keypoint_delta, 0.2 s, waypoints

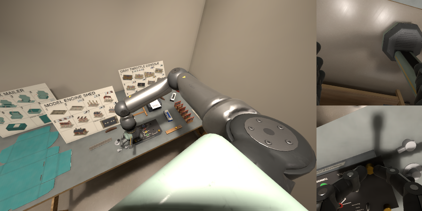R -150 682 290, 0 100 1, -99 1 -16, 8, tips 0 -12 144, 23 89 139, 0 13 146, -23 91 138. L -547 357 -134, 0 100 0, 82 0 57, 126, tips 0 76 145, 23 -74 147, 0 -74 147, -23 -74 147. Base. Head -34 49. Camera 741, 0 75 66, 100 0 0

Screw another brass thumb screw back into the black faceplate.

R500501498491500490508500512t500504499i500500500m500493498r500498501 L500500500
